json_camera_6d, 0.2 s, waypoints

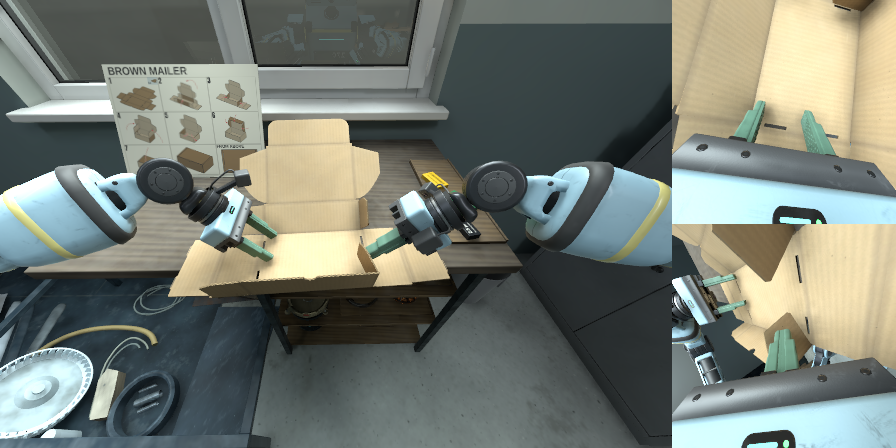R 70 50 417, -75 50 44, 66 50 55, 0. L -145 43 479, 59 54 59, 5 71 -70, 52. Base. Head 0 45. Camera 1147, 0 -71 -71
{"right": {"position": [0.070, 0.050, 0.417], "rotation": [-0.056, -0.704, 0.708, 0.663, 0.504, 0.554], "gripper": 0.000}, "left": {"position": [-0.145, 0.043, 0.479], "rotation": [0.802, -0.450, -0.392, 0.054, 0.709, -0.703], "gripper": 0.052}, "base": [0.000, 0.000, 0.000], "head": [0.000, 0.786]}

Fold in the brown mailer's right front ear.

{"right": {"position": [0.040, 0.071, 0.419], "rotation": [-0.054, -0.704, 0.708, 0.663, 0.505, 0.552], "gripper": 0.000}, "left": {"position": [-0.145, 0.057, 0.491], "rotation": [0.815, -0.438, -0.380, 0.054, 0.710, -0.702], "gripper": 0.052}, "base": [0.000, 0.000, 0.000], "head": [-0.001, 0.785]}
